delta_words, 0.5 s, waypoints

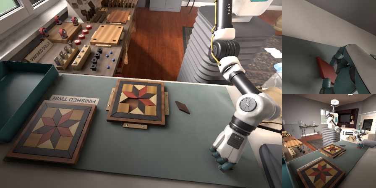R 299 526 131, 0 100 0, -57 0 -82, 17, tips 17 24 107, 17 69 108, 6 43 66, -10 41 59, -21 41 53. Base. Camera 538, 1 77 64, 100 -1 0

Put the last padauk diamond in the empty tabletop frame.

R left 53 up 41 away 35 cw 10 close 15t500508498i501492497m500501496r499501498l500501499
